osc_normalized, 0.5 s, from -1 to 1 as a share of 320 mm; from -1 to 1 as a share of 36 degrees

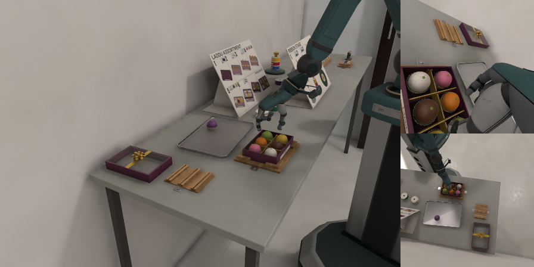R 404 -268 91, -4 -5 -100, 82 -57 0, 35, tips 15 12 124, 15 81 126, 6 44 74. Base. Camera 1173 361 548, -54 -72 -44, -79 61 -3

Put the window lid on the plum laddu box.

[-0.001, -0.001, 0.001, 0.000, 0.000, 0.000, 0.26, 0.000, 0.000, 0.000, 0.000, 0.000, 0.000, 0.000, 0.000, 0.000, 0.390, -0.021, -0.176]
